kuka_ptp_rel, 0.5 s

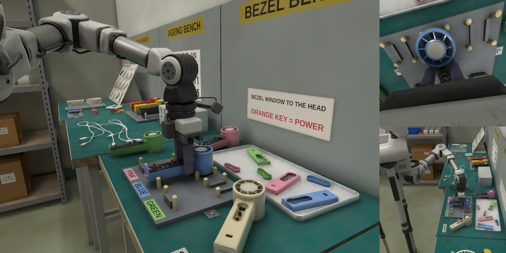R joints -44 106 100 131 85 71 -64, 584 -121 44, 1 -1 -100, -36 -93 0, 33. Torso joints 603. Base. Camera 182 -522 290, 70 66 -26, 68 -73 -4

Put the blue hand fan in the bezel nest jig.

PTP_REL {A1 0.06, A2 -0.07, A3 0.13, A4 -0.05, A5 0.12, A6 -0.05, A7 -0.02}
GRIP(52.2)
